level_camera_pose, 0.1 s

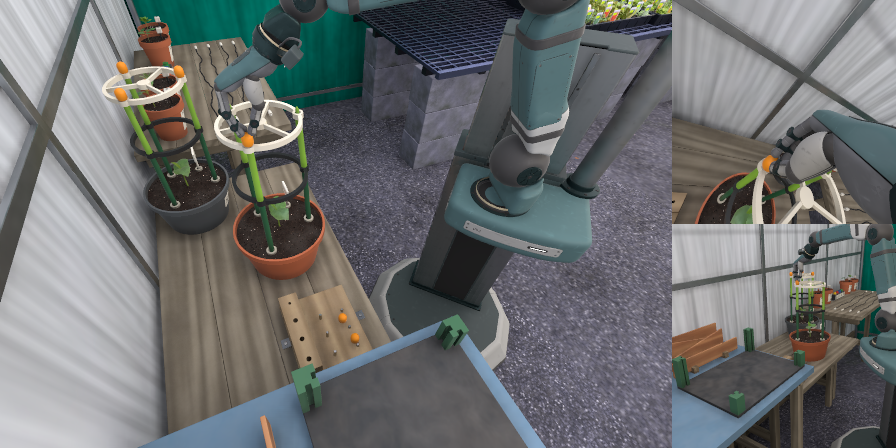R -161 332 531, -2 100 -9, -100 -1 6, 3, tips 15 37 125, 24 55 125, 6 55 125. Base. Camera 813, 1 74 67, 100 -1 0
R460583383498600491400499506003t500500500i500500500m500500500 B500500500

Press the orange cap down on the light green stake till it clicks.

R459589383499600491400500506003t500501500i500501500m500501501
